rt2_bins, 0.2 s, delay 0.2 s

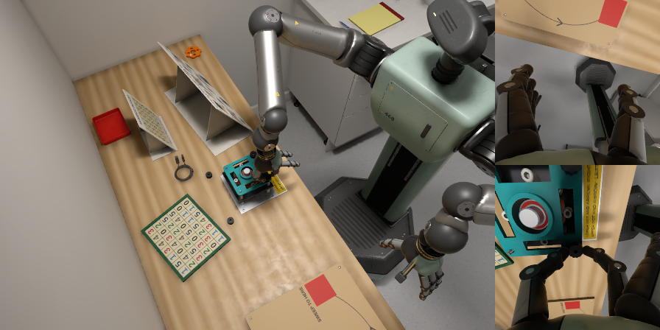R 489 -208 120, -6 1 -100, -99 12 6, 19, tips 0 -22 145, 23 103 128, 0 15 147, -23 103 128. L 440 282 278, 0 0 -100, 0 -100 0, 126, tips 0 76 145, 23 -74 147, 0 -74 147, -23 -74 147. Base. Camera 888 263 1222, -29 -43 -86, -80 61 -4

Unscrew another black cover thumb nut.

0 128 127 128 128 129 215 246 128 128 128 128 128 128 128 128 128 128 128 128 128 128 128 128 128 128 0 128 128 128 128 128 128 128 128 128 128 128 128 128 128 128
